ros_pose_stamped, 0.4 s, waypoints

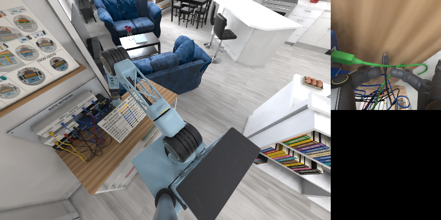R 739 159 862, -23 39 -89, -84 -54 -1, 18, tips 0 -22 158, 30 122 159, 0 19 160, -30 124 157. Base. Camera -7 158 1808, 41 -35 -84, -65 -76 0
pose: {position: {x: 0.7392, y: 0.1593, z: 0.8623}, orientation: {x: -0.852, y: 0.467, z: 0.203, w: 0.120}}
gripper: {position: 0.0177}
thumb: {thumb_x: 0.0000, thumb_y: -0.0218, thumb_z: 0.1576}
index: {index_x: 0.0303, index_y: 0.1224, index_z: 0.1591}
middle: {middle_x: 0.0000, middle_y: 0.0192, middle_z: 0.1598}
ring: {ring_x: -0.0303, ring_y: 0.1242, ring_z: 0.1568}
base: {forward: 0.0000, left: 0.0000, turn_left: 0.000}

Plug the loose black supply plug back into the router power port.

pose: {position: {x: 0.7373, y: 0.1620, z: 0.8534}, orientation: {x: -0.844, y: 0.475, z: 0.211, w: 0.131}}
gripper: {position: 0.0176}
thumb: {thumb_x: 0.0000, thumb_y: -0.0215, thumb_z: 0.1575}
index: {index_x: 0.0303, index_y: 0.1249, index_z: 0.1567}
middle: {middle_x: 0.0000, middle_y: 0.0194, middle_z: 0.1599}
ring: {ring_x: -0.0303, ring_y: 0.1243, ring_z: 0.1567}
